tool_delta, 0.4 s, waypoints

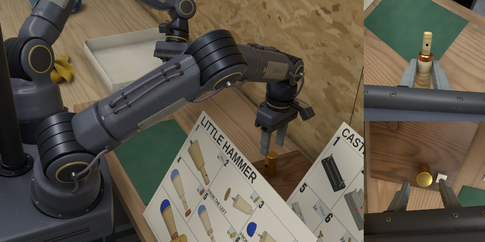R 246 818 1092, -2 100 0, -73 -1 -69, 51. L -24 790 1347, -16 79 -59, -84 20 50, 26. Base. Camera 917, 1 56 83, 100 -2 0

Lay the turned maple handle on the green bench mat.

R503500502501501498500 L453509457461491550474 B500500500
